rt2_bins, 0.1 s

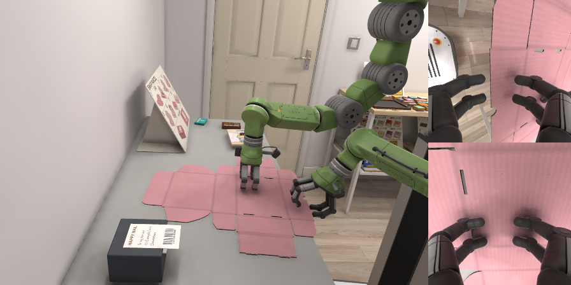R 474 -63 0, 1 0 -100, -1 100 0, 43, tips 18 -30 130, 18 29 130, -18 29 130, -18 -29 130. L 310 48 -1, 49 1 -87, 87 0 49, 44, tips 18 30 130, 18 -30 131, -18 -30 131, -18 30 131. Base. Camera 563 852 543, 3 -92 -40, -100 -6 6

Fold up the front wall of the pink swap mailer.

0 128 128 128 128 128 128 162 128 128 128 128 128 128 128 129 129 128 128 128 132 128 128 128 128 128 165 128 128 128 128 128 128 128 128 128 128 128 128 128 128 128
